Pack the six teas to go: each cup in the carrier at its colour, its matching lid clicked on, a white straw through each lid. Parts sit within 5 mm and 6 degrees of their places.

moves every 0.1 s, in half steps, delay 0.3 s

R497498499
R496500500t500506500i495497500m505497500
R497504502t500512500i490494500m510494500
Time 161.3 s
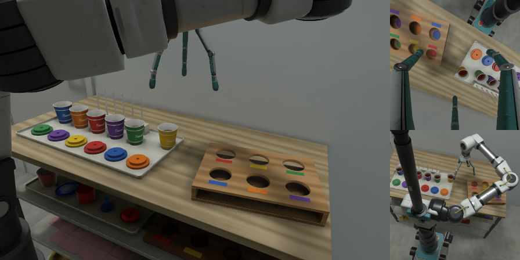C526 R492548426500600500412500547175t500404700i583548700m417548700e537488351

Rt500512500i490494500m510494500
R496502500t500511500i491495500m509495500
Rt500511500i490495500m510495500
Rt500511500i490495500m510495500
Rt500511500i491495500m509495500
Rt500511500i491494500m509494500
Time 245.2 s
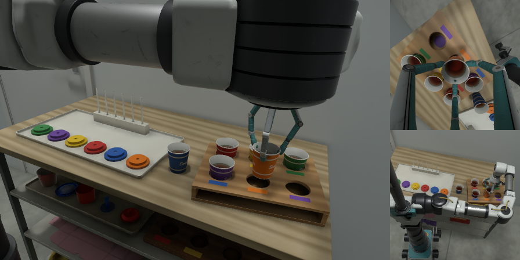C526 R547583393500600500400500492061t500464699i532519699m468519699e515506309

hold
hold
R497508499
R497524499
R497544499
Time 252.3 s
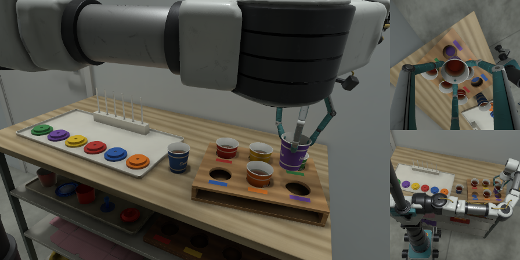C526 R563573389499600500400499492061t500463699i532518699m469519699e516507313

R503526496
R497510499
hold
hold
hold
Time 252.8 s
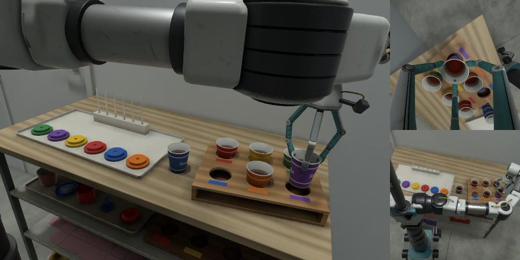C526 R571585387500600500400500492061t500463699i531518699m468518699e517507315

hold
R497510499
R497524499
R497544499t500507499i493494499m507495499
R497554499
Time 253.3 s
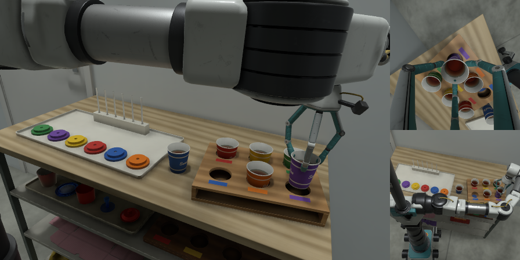C526 R571585387500600500400500492061t500463699i531518699m468518699e517507314

R497556499
R496548497
R496534497
R496520497
hold
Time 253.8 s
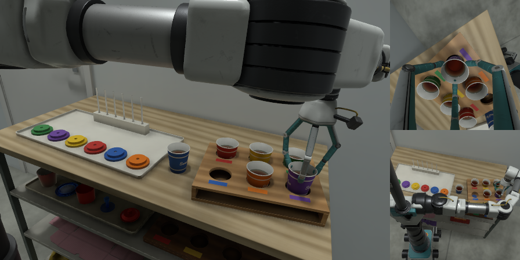C526 R571594387500600500400500492060t500463699i532518699m468518699e518508316

hold
hold
hold
Rt500505499i495496499m505496499
Rt500502500i498499500m502498500
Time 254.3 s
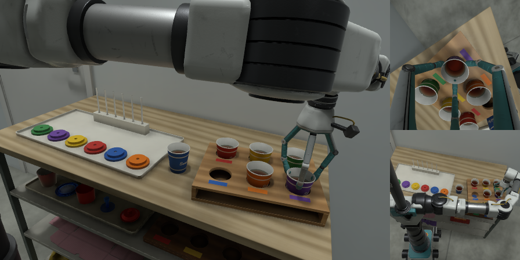C526 R571599387500600500400500492060t500463699i532518699m468518699e518508316

Rt500499500i501500500m499500500
Rt500498500i501501500m499501500
Rt500498500i502501500m498501500
Rt500497500i502501500m498501500
Rt500494500i505503500m495503500
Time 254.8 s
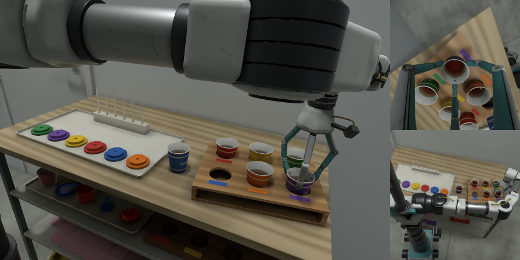C526 R571599387500600500400500492063t500462699i533518700m467519699e518508316

Rt500490500i509505500m492505500
Ri508505500
Rm495503500
hold
hold
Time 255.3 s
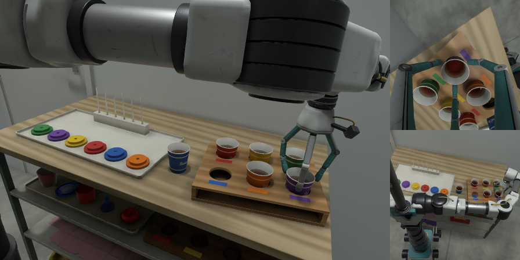C526 R571599387500600500400500492079t500453699i540523700m460523699e518508316

hold
R497478499
R493458499
R471440509
R443434521
R412446536e496500489
R390460546e497504490
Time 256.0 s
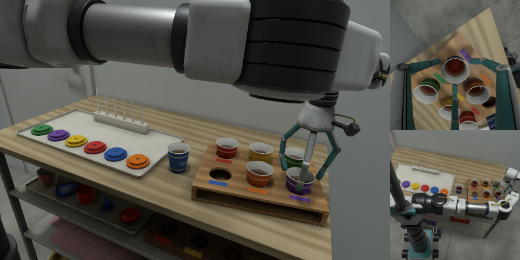C526 R571597387500600500400500492086t500451699i543525699m457525699e518508316

R379474550e499504498
R373484551e501504502
R369490553
R368494556
R367496554
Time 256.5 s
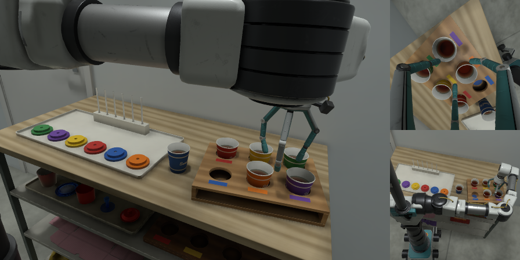C526 R555587394500600500400500492086t500451699i543525699m457525699e517507313

R369498553
R369500553
R369502553
R369504553
R370504555
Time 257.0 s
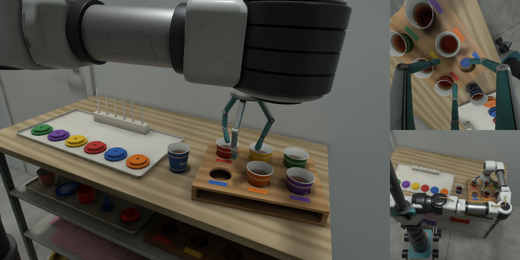C526 R532586403501600500400501492086t500451699i543525699m457525699e518507316

R372506554
R379510550
R396516540
R419518532
R449518520
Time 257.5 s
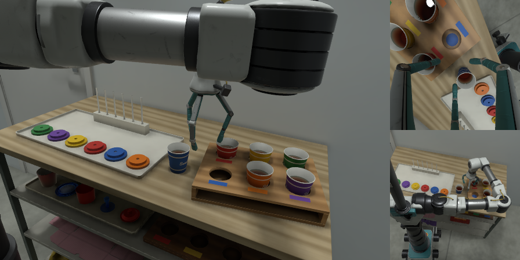C526 R507587414500600500400500492086t500451699i543525699m457525699e521509328

R473514509
R489508501
hold
hold
hold
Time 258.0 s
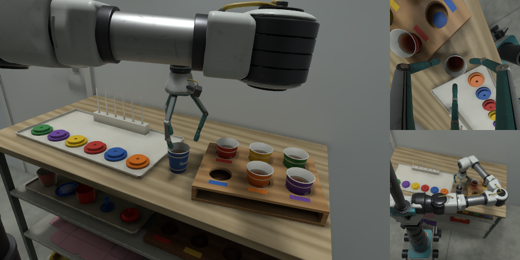C526 R490591421500600500400500492086t500451699i543525699m457525699e523512340

hold
R497518499t500505500i496498500m504498500
R496536497
R496550497t500505500i496497500m504498500
R499548498t500505500i496497500m504498500
R499536498t500505500i496497500m504497500
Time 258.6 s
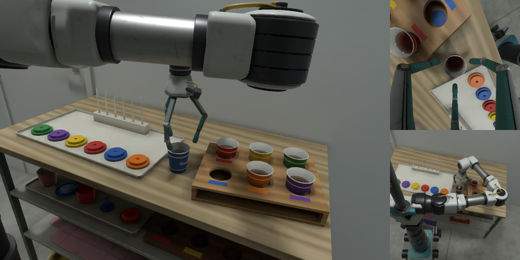C526 R489593422500600500400500492082t500453699i541524700m459524699e523512340

R497520499t500505500i495498500m504497500
Rt500504500i495498500m504497500
R497504499t500504500i495498500m505498500
Rt500504500i496497500m505498500
R497498499t500501500i498499500m502499500
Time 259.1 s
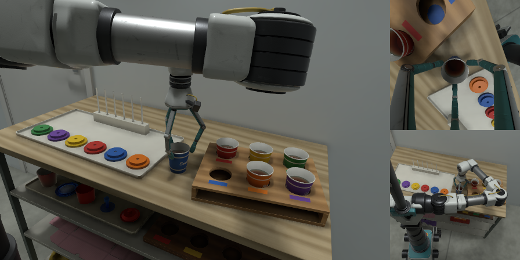C526 R489601421500600500400500492067t500461699i535520700m465520700e523513341

R496482497t500505500i493496499m507496499
R498462497t500507499i490495498m509494498
R505430493t500508499i490494498m510494498
R515408487
R540406466
